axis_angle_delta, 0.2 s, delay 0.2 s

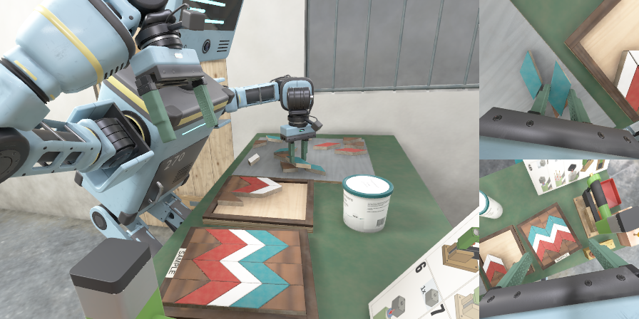R 399 -332 331, 33 -8 -94, -1 -100 8, 110. L 436 212 72, 0 0 -100, -72 -69 0, 34. Base. Camera 670 -705 444, -42 83 -36, 90 42 -7

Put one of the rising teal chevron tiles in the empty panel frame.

right position: 0.0 0.0 0.0
left position: -1.3 -8.8 -0.2; rotation: -0.02 0.05 1.00 7.8; gripper: 2.9
base: 0.0 0.0 0.0
